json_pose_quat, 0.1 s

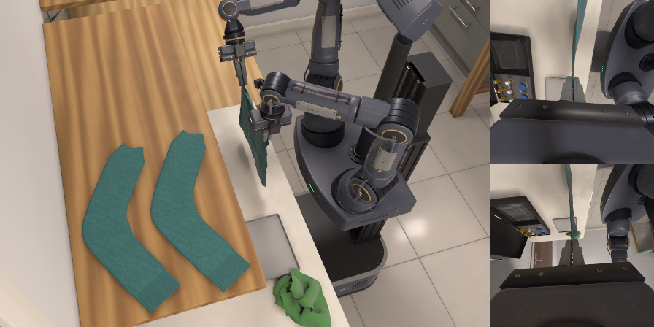R 356 -201 301, 0 71 -71, -100 0 0, 2. L 355 26 302, 1 -11 -99, -100 0 -1, 2. Base. Camera 725 866 1466, -20 -54 -82, -95 30 3
{"right": {"position": [0.356, -0.201, 0.301], "rotation": [0.271, -0.652, 0.655, 0.271], "gripper": 0.002}, "left": {"position": [0.355, 0.026, 0.302], "rotation": [0.035, 0.707, -0.705, 0.039], "gripper": 0.002}, "base": [0.000, 0.000, 0.000]}

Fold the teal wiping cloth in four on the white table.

{"right": {"position": [0.356, -0.202, 0.301], "rotation": [0.270, -0.652, 0.655, 0.270], "gripper": 0.000}, "left": {"rotation": [0.036, 0.707, -0.705, 0.039], "gripper": 0.000}}
